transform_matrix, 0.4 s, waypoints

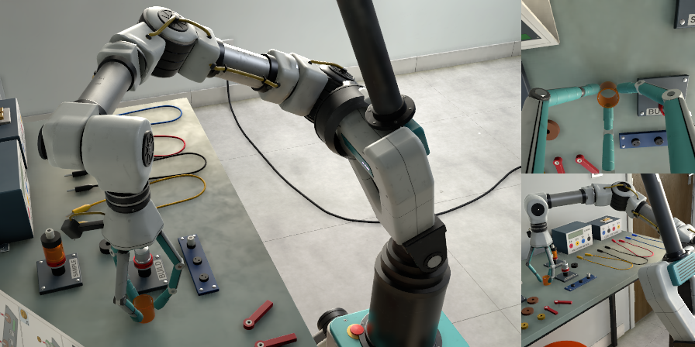R 603 157 24, 0 0 -100, -57 -82 0, 28, tips 0 -21 200, 18 10 200, -17 10 200. Camera 668 879 766, -27 -77 -57, -94 33 0
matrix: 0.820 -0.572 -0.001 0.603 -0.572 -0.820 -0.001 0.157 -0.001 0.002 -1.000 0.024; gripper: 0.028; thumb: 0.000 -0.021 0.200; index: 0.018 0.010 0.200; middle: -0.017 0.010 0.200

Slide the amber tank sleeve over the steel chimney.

matrix: 0.820 -0.572 -0.002 0.603 -0.572 -0.820 -0.001 0.157 0.000 0.002 -1.000 0.024; gripper: 0.014; thumb: 0.000 -0.016 0.199; index: 0.013 0.007 0.198; middle: -0.011 0.006 0.198
